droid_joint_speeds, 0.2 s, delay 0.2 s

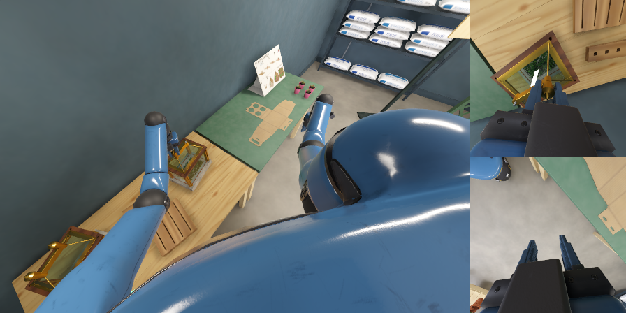R joints 53 44 52 0 -96 -131, 442 -690 245, 0 0 -100, 98 -20 0, 46. L joints -18 41 65 0 -106 -168, 632 34 287, 0 0 -100, 12 99 0, 26. Torso joints 845. Base. Camera 91 -32 957, 48 -25 -84, -46 -89 0

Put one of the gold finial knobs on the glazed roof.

[0.00, -0.01, 0.02, 0.00, -0.01, 0.00, 0.51, 0.00, -0.02, 0.04, 0.00, -0.02, 0.00, 0.57, 0.000, 0.000, 0.000, 0.00]
